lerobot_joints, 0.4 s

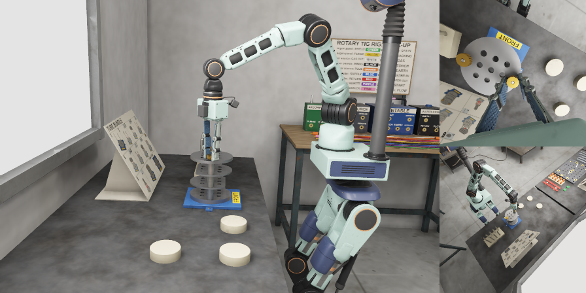R joints -50 34 -36 90 22 63 147, 510 221 1039, -1 1 -100, -65 76 1, 28. Torso joints 396. Base. Camera 476 1469 1360, 1 -97 -23, -100 -1 4
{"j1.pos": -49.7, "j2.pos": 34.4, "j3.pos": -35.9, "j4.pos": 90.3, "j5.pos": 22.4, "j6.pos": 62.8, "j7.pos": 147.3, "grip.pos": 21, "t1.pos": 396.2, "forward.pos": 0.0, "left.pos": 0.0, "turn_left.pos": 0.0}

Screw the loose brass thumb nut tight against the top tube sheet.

{"j1.pos": -41.9, "j2.pos": 32.0, "j3.pos": -24.5, "j4.pos": 90.1, "j5.pos": 15.1, "j6.pos": 61.5, "j7.pos": 103.3, "grip.pos": 29, "t1.pos": 396.3, "forward.pos": 0.1, "left.pos": 0.2, "turn_left.pos": 0.0}
